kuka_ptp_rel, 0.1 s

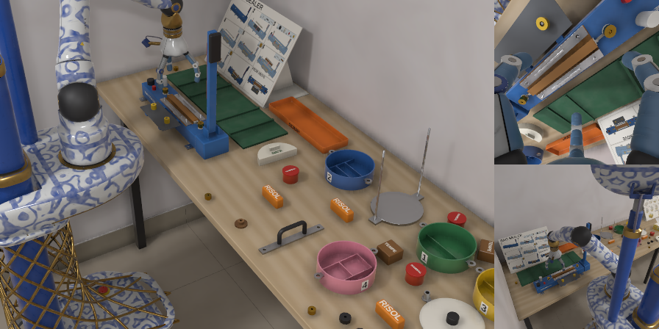R joints -72 39 -56 103 38 59 -20, 453 231 148, 0 0 -100, 94 35 0, 123, tips 0 -68 147, 61 35 147, -60 35 147. Torso joints 530. Base. Camera -397 -1643 1245, 42 70 -58, 86 -51 0

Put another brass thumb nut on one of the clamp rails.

PTP_REL {A1 1.33, A2 1.98, A3 1.12, A4 -4.08, A5 1.27, A6 1.45, A7 0.04}
GRIP(107.4)
SET_thumb({thumb_x 0.0, thumb_y 1.2, thumb_z 0.2})
SET_index({index_x -3.0, index_y -1.8, index_z 0.4})
SET_middle({middle_x 3.7, middle_y -1.9, middle_z 0.4})
